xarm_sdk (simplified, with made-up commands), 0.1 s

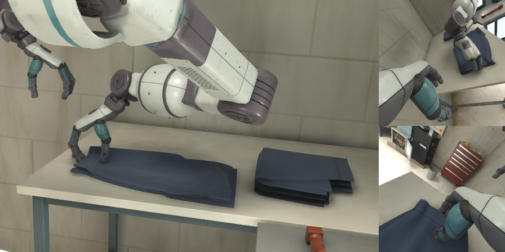R 580 105 22, 0 -4 -100, -19 98 -4, 47, tips 21 24 153, 30 94 155, 6 90 155. L 689 321 176, 0 1 -100, -46 89 1, 75, tips 21 -10 153, 30 -105 155, 6 -105 154. Base. Camera -570 -551 500, 92 28 -27, 31 -95 6
right.set_servo_cartesian([579.6, 105.0, 22.0, -177.5, -0.3, -169.0])
right.set_gripper_position(339)
right.move_thumb(21.5, 24.4, 153.2)
right.move_index(29.7, 94.1, 154.8)
right.move_middle(5.8, 90.4, 154.7)
left.set_servo_cartesian([688.8, 321.1, 176.4, 179.5, 0.0, -152.8])
left.set_gripper_position(533)
left.move_thumb(21.3, -10.1, 153.0)
left.move_index(29.6, -105.3, 155.0)
left.move_middle(6.2, -105.1, 154.1)
base.move(0.0, 0.0, 0.0)

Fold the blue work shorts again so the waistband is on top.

right.set_servo_cartesian([580.6, 100.1, 18.5, -176.7, -0.2, -168.9])
right.set_gripper_position(284)
right.move_thumb(21.5, 27.9, 153.2)
right.move_index(29.7, 88.0, 154.8)
right.move_middle(5.8, 85.0, 154.7)
left.set_servo_cartesian([689.2, 321.0, 176.1, 179.5, 0.0, -152.8])
left.set_gripper_position(532)
left.move_thumb(21.7, -10.0, 153.0)
left.move_index(29.6, -106.0, 155.2)
base.move(-0.1, 0.0, 0.0)
